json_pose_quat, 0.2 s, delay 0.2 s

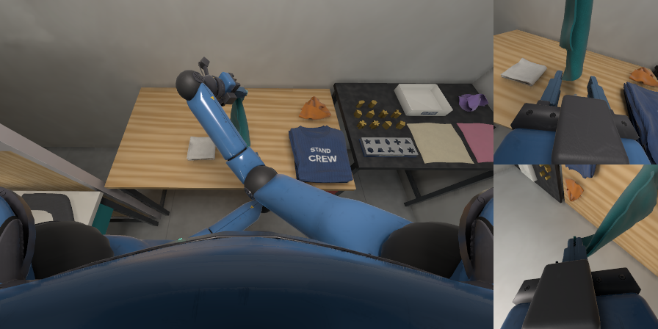R 629 19 1257, 56 -58 -60, -18 62 -76, 3. L 504 -14 1008, 96 21 -17, 22 -98 0, 51. Base. Head 0 63. Camera 94 0 1742, 45 0 -89, 0 -100 0
{"right": {"position": [0.629, 0.019, 1.257], "rotation": [0.228, -0.207, 0.870, -0.385], "gripper": 0.003}, "left": {"position": [0.504, -0.014, 1.008], "rotation": [0.071, -0.761, -0.083, -0.639], "gripper": 0.051}, "base": [0.000, 0.000, 0.000], "head": [0.001, 1.098]}

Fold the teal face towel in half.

{"right": {"rotation": [0.229, -0.207, 0.870, -0.385], "gripper": 0.000}}
